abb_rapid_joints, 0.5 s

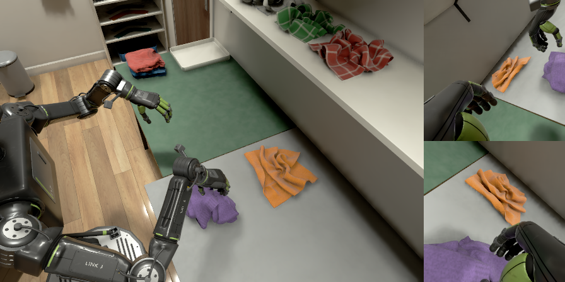R joints 64 35 -53 95 46 -89 44, 569 -178 932, -10 0 -100, 100 2 -10, 43, tips 15 18 124, 21 76 125, 4 76 125, -13 77 122, -28 79 109. L joints 46 37 -23 121 54 -85 15, 494 142 1025, 23 -16 -96, -79 54 -28, 67, tips 15 -6 124, 21 -87 125, 4 -87 125, -13 -88 122, -28 -90 109. Torso joints 386. Base. Camera 346 -648 1803, 28 59 -76, 90 -43 0
T_ROB_R: MoveAbsJ [63.5,35.1,-52.6,94.9,46.4,-89.2,43.6], vmax, fine, tool0;
T_ROB_R: g_MoveTo 43.4;
T_ROB_R: Set_thumb [14.9,17.9,124.0];
T_ROB_R: Set_index [21.1,76.2,125.2];
T_ROB_R: Set_middle [3.8,76.4,125.1];
T_ROB_R: Set_ring [-12.5,76.9,121.5];
T_ROB_R: Set_little [-27.5,79.1,109.4];
T_ROB_L: MoveAbsJ [45.8,36.5,-22.6,121.3,54.5,-84.8,14.9], vmax, fine, tool0;
T_ROB_L: g_MoveTo 66.6;
T_ROB_L: Set_thumb [14.7,-5.8,124.5];
T_ROB_L: Set_index [21.0,-87.5,125.4];
T_ROB_L: Set_middle [3.8,-87.2,125.4];
T_ROB_L: Set_ring [-12.6,-87.7,121.6];
T_ROB_L: Set_little [-27.8,-89.7,109.1];
Set_torso [386.5];
Set_base [0.0,0.0,0.0];

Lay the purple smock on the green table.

T_ROB_R: MoveAbsJ [62.2,34.6,-53.1,89.5,46.2,-87.1,41.7], vmax, fine, tool0;
T_ROB_R: g_MoveTo 44.2;
T_ROB_R: Set_thumb [15.0,17.1,124.1];
T_ROB_R: Set_index [21.1,76.6,125.3];
T_ROB_R: Set_middle [3.8,76.3,124.5];
T_ROB_R: Set_ring [-12.6,76.8,121.5];
T_ROB_R: Set_little [-27.5,78.9,109.4];
T_ROB_L: MoveAbsJ [44.3,36.7,-20.9,120.8,57.8,-80.9,10.3], vmax, fine, tool0;
T_ROB_L: g_MoveTo 66.5;
T_ROB_L: Set_index [20.9,-87.7,125.9];
T_ROB_L: Set_middle [3.8,-87.8,125.3];
T_ROB_L: Set_ring [-12.6,-87.8,121.6];
T_ROB_L: Set_little [-27.7,-89.7,109.2];
Set_base [0.0,-0.1,0.0];
